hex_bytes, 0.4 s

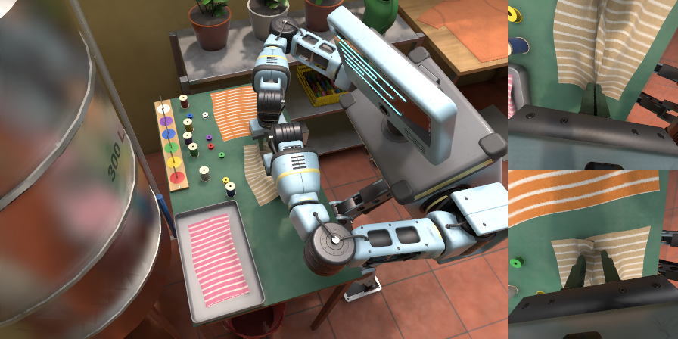R 45 950 750, 0 100 0, 96 0 27, 29. L 87 913 588, 1 100 0, 96 -1 27, 2. Base. Camera 983, 0 82 57, 100 0 0

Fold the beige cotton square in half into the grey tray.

7FA7F9765800800800AAF7E7805751800800800FFF800800800
